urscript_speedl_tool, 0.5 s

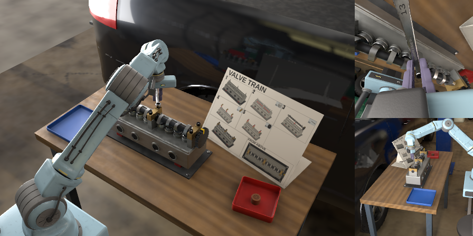R -86 835 1124, -2 100 -4, 99 2 13, 12. Base. Camera 1030, 0 64 77, 100 0 0

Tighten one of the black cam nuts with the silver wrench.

speedl(in_tool([0.001, 0.000, 0.010, -0.05, 0.10, 0.00]), a=5)
rq_move(255)
set_base([0.000, 0.000, 0.000])
